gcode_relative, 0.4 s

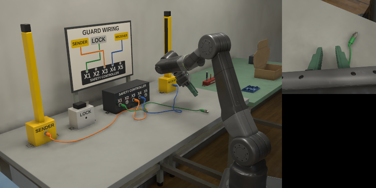R 376 -355 79, -58 -14 -80, -24 97 0, 29. Base. Camera 4 1111 569, 41 -86 -31, -91 -42 -3

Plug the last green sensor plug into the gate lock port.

G91 G1 X-14.1 Y25.1 Z-9.2 A0.3 B-1.3 C-16.8 S28.7
